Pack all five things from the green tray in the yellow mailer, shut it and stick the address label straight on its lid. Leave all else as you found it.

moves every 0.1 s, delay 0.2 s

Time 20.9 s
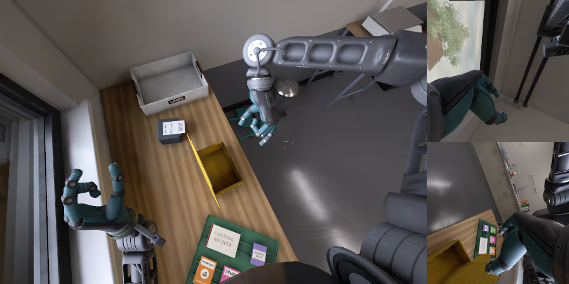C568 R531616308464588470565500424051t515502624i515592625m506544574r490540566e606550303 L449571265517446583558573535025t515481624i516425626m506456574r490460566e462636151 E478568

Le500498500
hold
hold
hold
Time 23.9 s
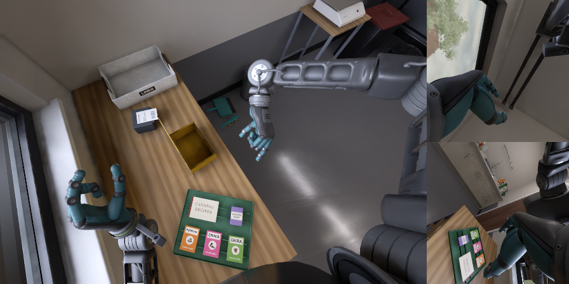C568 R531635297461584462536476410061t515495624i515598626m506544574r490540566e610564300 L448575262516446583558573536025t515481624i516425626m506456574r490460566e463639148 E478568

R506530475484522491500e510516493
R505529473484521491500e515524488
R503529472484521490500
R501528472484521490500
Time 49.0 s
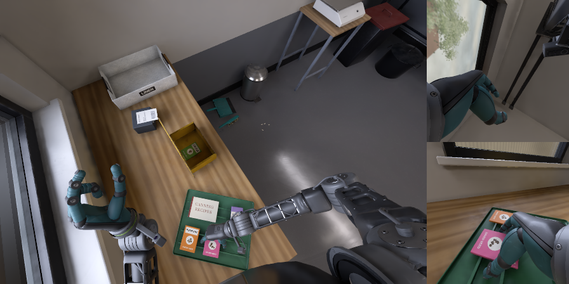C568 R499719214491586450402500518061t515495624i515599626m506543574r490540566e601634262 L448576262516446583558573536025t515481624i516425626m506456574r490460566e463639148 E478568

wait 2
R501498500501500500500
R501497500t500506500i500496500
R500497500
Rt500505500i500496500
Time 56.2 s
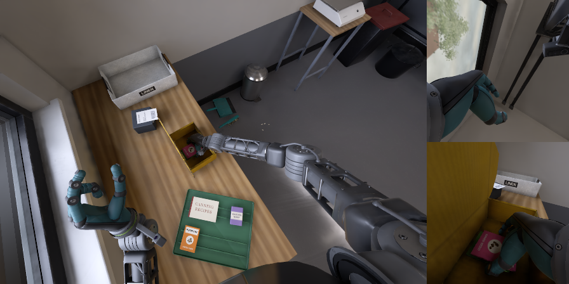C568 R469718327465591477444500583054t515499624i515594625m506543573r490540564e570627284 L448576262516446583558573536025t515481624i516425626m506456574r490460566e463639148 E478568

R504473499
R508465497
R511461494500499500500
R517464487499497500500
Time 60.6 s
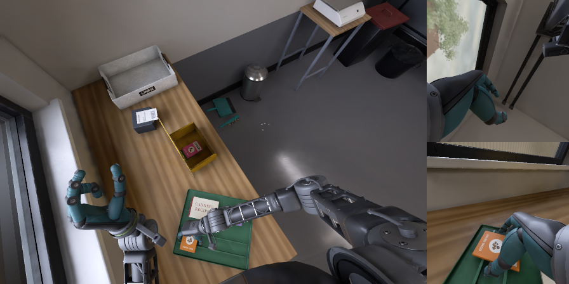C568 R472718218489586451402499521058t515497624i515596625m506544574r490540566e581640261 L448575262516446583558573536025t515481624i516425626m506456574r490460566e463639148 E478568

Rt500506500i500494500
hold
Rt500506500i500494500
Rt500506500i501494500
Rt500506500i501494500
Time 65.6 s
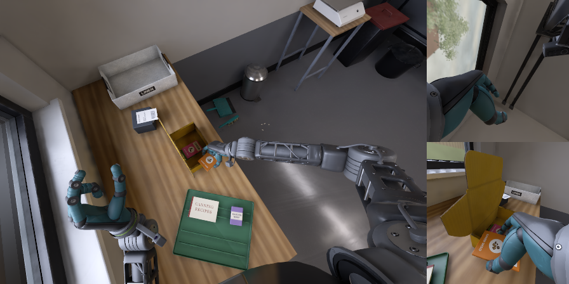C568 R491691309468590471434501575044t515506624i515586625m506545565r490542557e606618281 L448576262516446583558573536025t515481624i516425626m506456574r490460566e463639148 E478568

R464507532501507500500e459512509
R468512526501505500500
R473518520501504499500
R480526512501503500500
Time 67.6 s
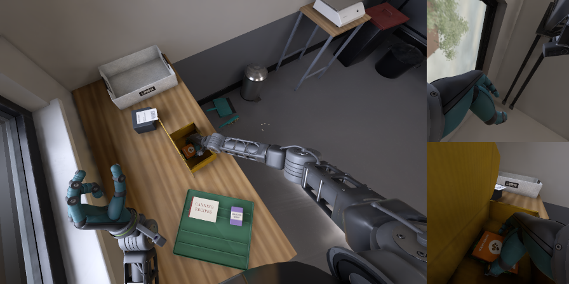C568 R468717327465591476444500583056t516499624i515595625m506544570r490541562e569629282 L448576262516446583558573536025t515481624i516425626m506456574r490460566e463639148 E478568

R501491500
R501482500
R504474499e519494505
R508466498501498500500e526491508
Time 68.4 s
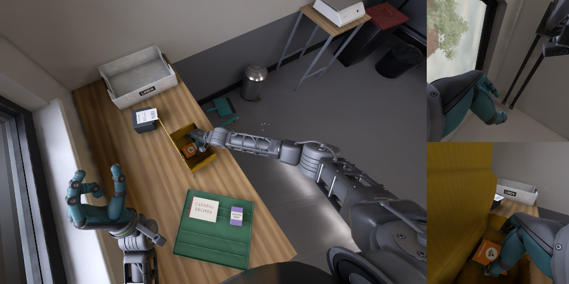C568 R472699326466591477441498580055t515499624i514595625m506543574r490540566e581625285 L448575262516447583558573536025t515481624i516425626m506456574r490460566e463639148 E478568

R524483483510475502500
R523488481510475502500i501500500
R520491481509476502500
R518493482509478502500t500490499i501509499
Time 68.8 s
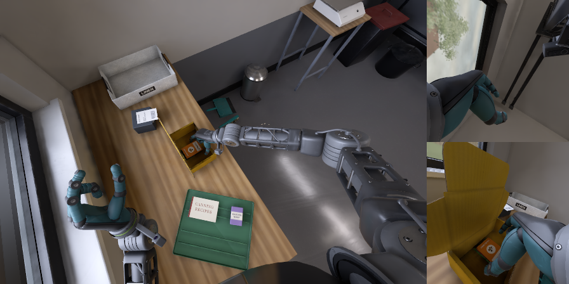C568 R483690318471594480417485553055t515499624i515595625m506543574r490540566e596611292 L448576262516446583558573536025t515481624i516425626m506456574r490460566e463639148 E478568

R516495484509480502500t500489499i500510499e512485503
R514496482508481502500i500509499e516504489
R513496477508478502500e518512483
R515496474510475502500
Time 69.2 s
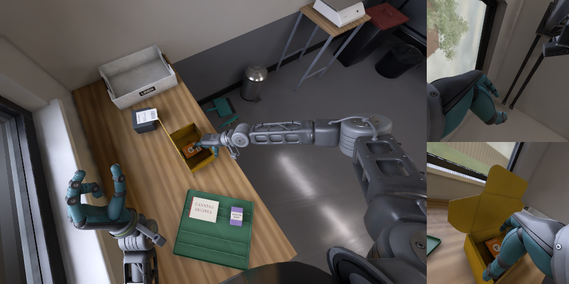C568 R490688312473595484406478528069t515489623i515604624m506543574r490540566e600603296 L448576262516446583558573536025t515481624i516425626m506456574r490460566e463639148 E478568

R515498469512472502500
R514500467513472503500
R511502465512472503500
R509504463512471502500
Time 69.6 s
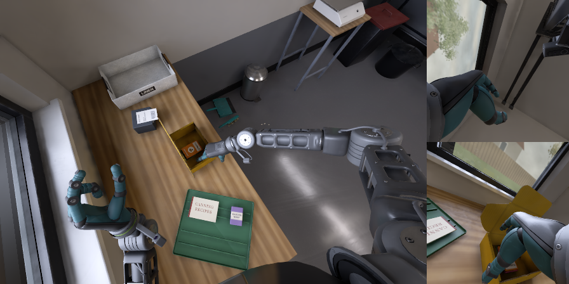C568 R496687301476596489404474488071t515488623i515606624m506543574r490540566e607606289 L448576262516446583558573536025t515481624i516425626m506456574r490460566e463639148 E478568

R505506460512471502500
R502508457512472502500e494503502
R498509455512472502500e490504504
R495510455512472502500e485507505
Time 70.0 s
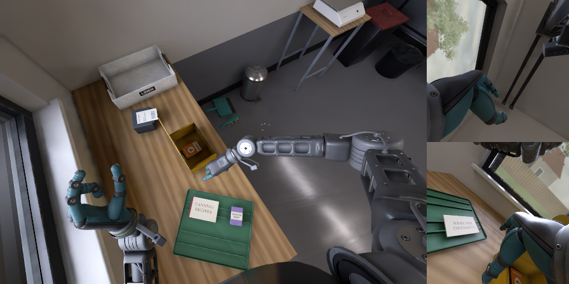C568 R499689282474597497422478442071t515488623i515606624m506543574r490540566e608609287 L448576262516446583558573536025t515481624i516425626m506456574r490460566e463639148 E478568

R490513453512472502500
R485513453512472503500
R482512456511474502500
R482510461509477502500
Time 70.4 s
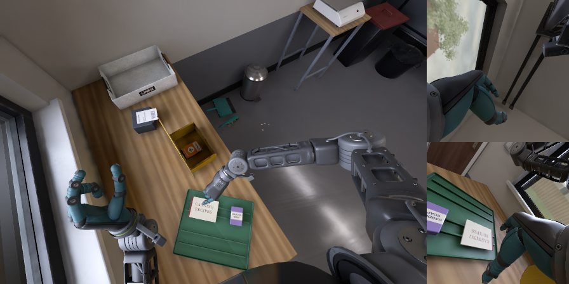C568 R496694263470595504453489412071t515488623i515606624m506543574r490540566e600613289 L448576262516446583558573536025t515481624i516425626m506456574r490460566e463639148 E478568

R484508471507482501500
R488506480505488501500
R493503489503493500500
R498501495501497500500
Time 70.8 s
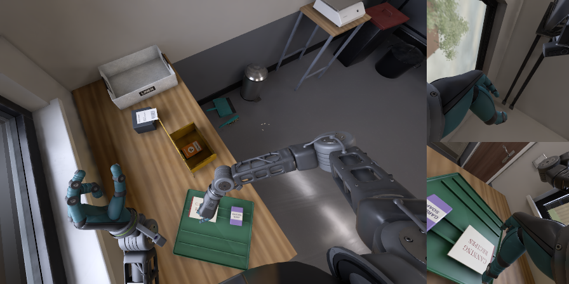C568 R489698250467594506479499402071t515488623i515606624m506543574r490540566e588618290 L448575262516446583558573536025t515481624i516425626m506456574r490460566e463639148 E478568

hold
R500500500
hold
R500503500502500500500
R500510499504500499500
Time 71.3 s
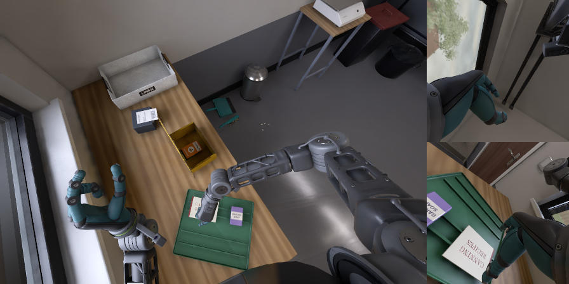C568 R488698248467594506482500402071t515488623i515606624m506543574r490540566e586619290 L448576262516446583558573536025t515481624i516425626m506456574r490460566e463639148 E478568

R500519497507499499500
R500528496510499498500
R501531496510499498500
R500527498507500499500e490508494
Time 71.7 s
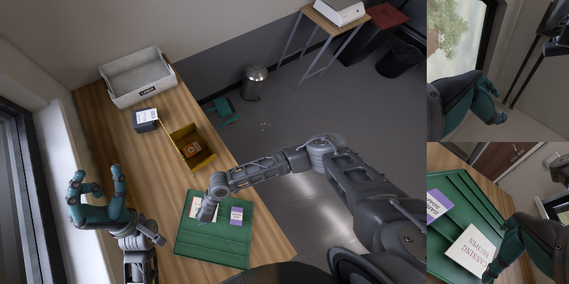C568 R488702248467594511482506402071t515488623i515606624m506543574r490540566e585620289 L448576262516446583558573536025t515481624i516425626m506456574r490460566e463639148 E478568

R501520500
R500513501
R500508499
hold
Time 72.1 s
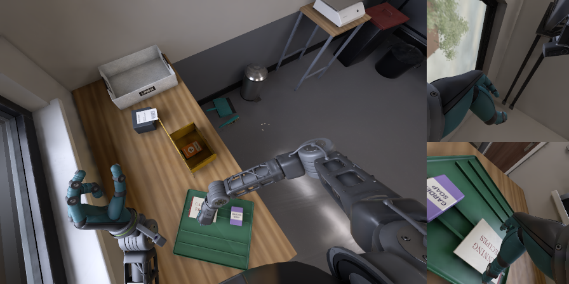C568 R488713248469593521483516403071t515488623i515606624m506543574r490540566e581624286 L448576262516446583558573536025t515481624i516425626m506456574r490460566e463639148 E478568

hold
hold
hold
R500500501
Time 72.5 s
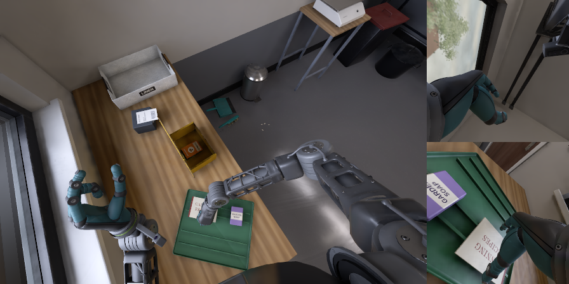C568 R488715247469593521483516403071t515488623i515606624m506543574r490540566e580625286 L448576262516446583558573536025t515481624i516425626m506456574r490460566e463639148 E478568

R500502501
R500503500
R500504499
R500504500
R500504500
R500504500
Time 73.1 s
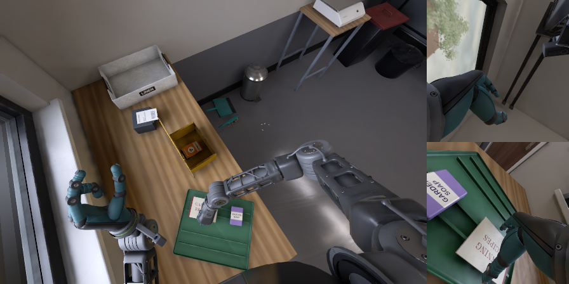C568 R488717248469593521483516403071t515488623i515606624m506543574r490540566e580625285 L448576262516446583558573536025t515481624i516425626m506456574r490460566e463639148 E478568

R500504500
R500500500
hold
hold
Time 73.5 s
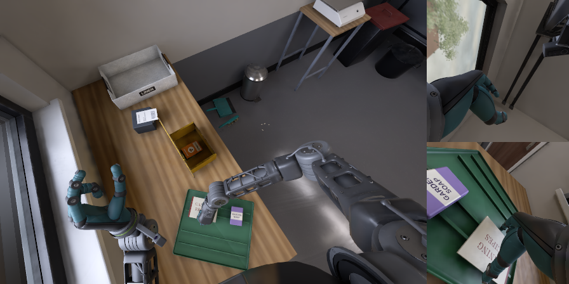C568 R488718248469593520483516403072t515488623i515606624m506543574r490540566e579625285 L448576262516446583558573536025t515481624i516425626m506456574r490460566e463639148 E478568

hold
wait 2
R501499502
R502498504
R502498506499500500500
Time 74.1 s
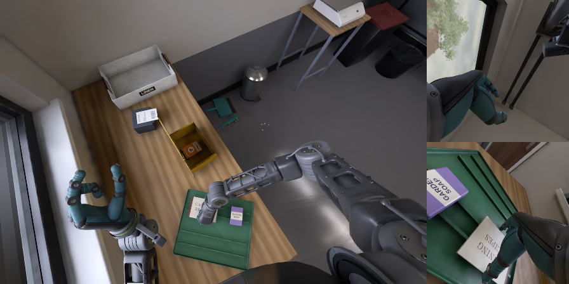C568 R488718248469593521483516403071t515488623i515606624m506543574r490540566e580625285 L448576262516446583558573536025t515481624i516425626m506456574r490460566e463639148 E478568

R501499506496499500500
R501502506492499501500
R501504504490500502500
R501505502491501502500
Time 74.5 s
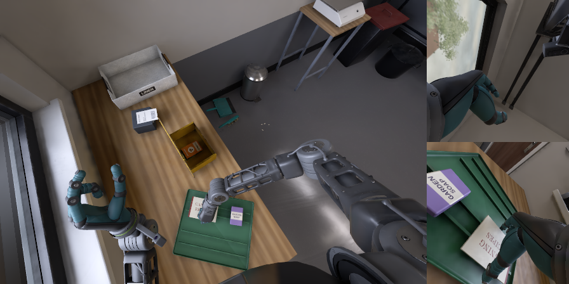C568 R489717250468594515484510402071t515488623i515606624m506543574r490540566e580624286 L448576262516446583558573536025t515481624i516425626m506456574r490460566e463639148 E478568

R500504501493500502500
R500502501496500501500
hold
hold
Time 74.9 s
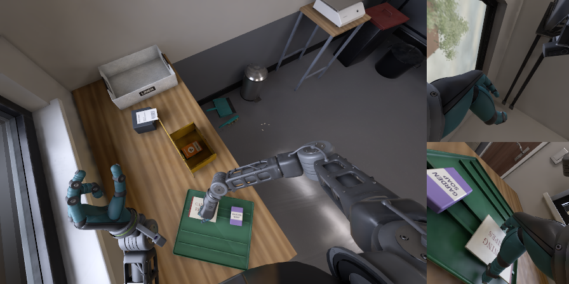C568 R489719250466594505483499401071t515488623i515606624m506543574r490540566e581625285 L448576262516446583558573536025t515481624i516425626m506456574r490460566e463639148 E478568

Rt500504501i500496501
hold
Rt500508501i500495501
Rt500507501i500492501
Rt500505501i500493502
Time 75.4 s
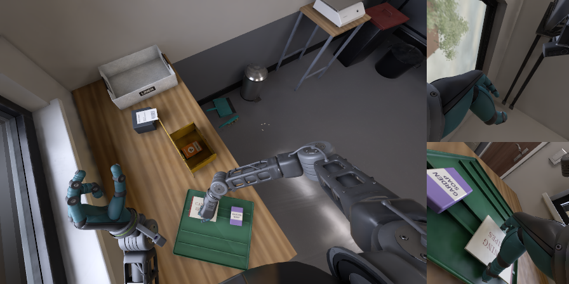C568 R489719250466594505483499401065t516493624i515602625m506543574r490540566e581625285 L448576262516446583558573536025t515481624i516425626m506456574r490460566e463639148 E478568

Rt499508502i500489503m500500497r500501498
Rr500500497
Rt500510502i500489502m500500497r500500497
Ri500490501m500500497r500500497
R500498500
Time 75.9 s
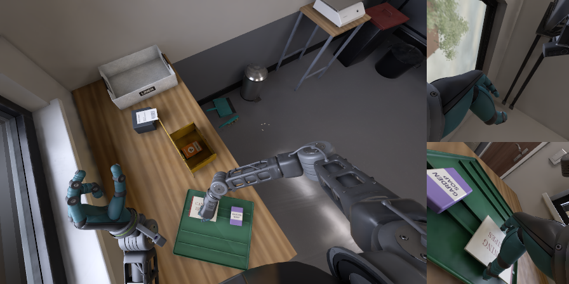C568 R489719250466594505483499401064t515492624i515600625m506543572r490540563e581625285 L448576262516446583558573536025t515481624i516425626m506456574r490460566e463639148 E478568

R500494500m500500497r500500497
R499487500
R499480500m500500497r500501497
R500471500
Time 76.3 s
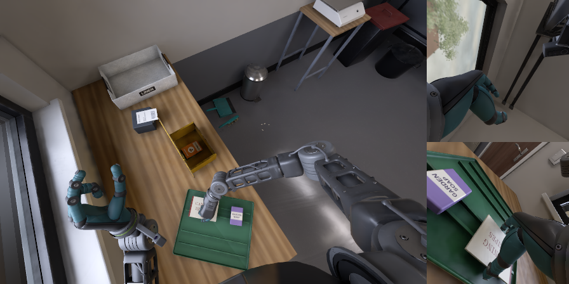C568 R489717250466594505483499401063t515493624i515599625m506543568r490541560e582624286 L448576262516446583558573536025t515481624i516425626m506456574r490460566e463639148 E478568

R500467501m500500497r500501498e508485512
R500471500e505487511
R500480500
R500490499m500501499r500501499
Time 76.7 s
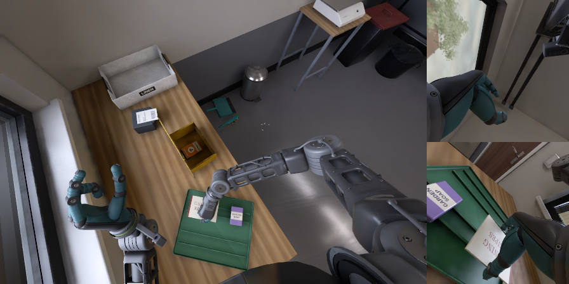C568 R489705251466594506483500401063t515493624i515599625m506543565r490542557e585619290 L448576262516446583558573536025t515481624i516425626m506456574r490460566e463639148 E478568

hold
hold
hold
R504497502500502500500
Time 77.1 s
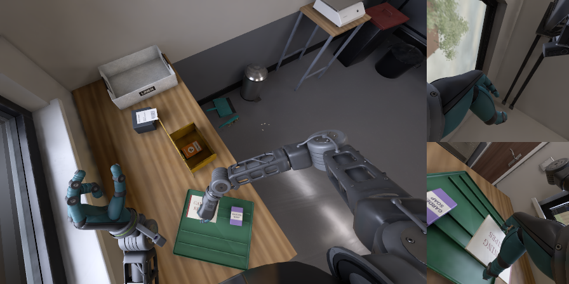C568 R489701250466594505483499401064t515493624i515599625m506544564r490543556e585618291 L448576262516446583558573536025t515481624i516425626m506456574r490460566e463639148 E478568

R509493506500504500500
R516488512499506499500
R522485518499508499500
R528484525500511499500
